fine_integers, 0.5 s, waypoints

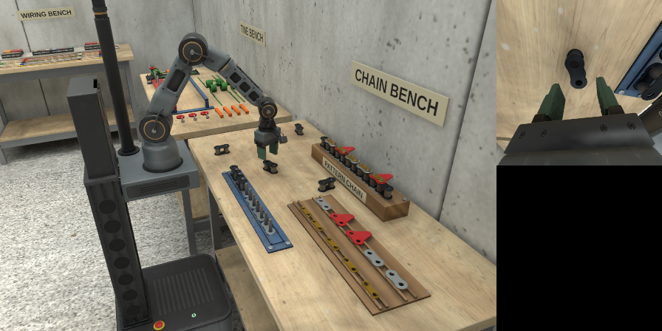R 459 -113 75, -1 -1 -100, -91 -41 1, 54. Base. Camera -35 -1404 770, 27 84 -47, 95 -32 -4
45934,-11280,7540,26348,-16954,-53,5356,0,0,0

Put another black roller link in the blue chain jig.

46189,-11450,6660,26412,-17029,-30,5356,1,0,2
